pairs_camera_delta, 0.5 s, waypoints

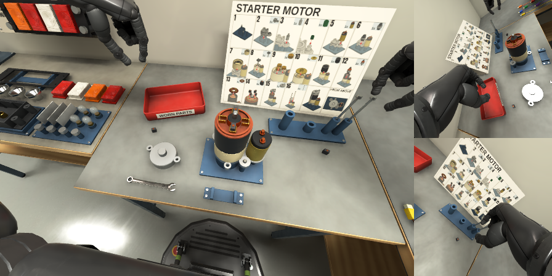R 347 -81 318, 2 54 84, -4 -84 54, 16, tips 15 25 124, 15 68 126, 7 44 75, -10 40 66, -22 39 60. L -155 -171 347, 4 55 83, -95 28 -14, 7, tips 15 -31 125, 15 -62 126, 6 -44 74, -10 -40 66, -21 -39 60. Base. Camera 1268, -3 -54 -84

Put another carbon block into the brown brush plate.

R: position x=+3 y=+43 z=+47 rotation rx=+0.6 ry=+11.7 rz=+17.8 grip=-4 thumb thumb_x=+0 thumb_y=+3 thumb_z=+0 index index_x=+0 index_y=-3 index_z=+0 middle middle_x=+0 middle_y=+0 middle_z=+0 ring ring_x=+0 ring_y=+0 ring_z=+0 little little_x=+0 little_y=+0 little_z=-1 | L: position x=-43 y=-17 z=+25 rotation rx=-0.2 ry=-4.1 rz=-5.1 thumb thumb_x=+0 thumb_y=+0 thumb_z=+0 index index_x=+0 index_y=+0 index_z=+0 middle middle_x=+0 middle_y=+0 middle_z=+0 ring ring_x=+0 ring_y=+0 ring_z=+0 little little_x=+0 little_y=+0 little_z=+0 | base forward=-1 left=+0 turn_left=+0.0
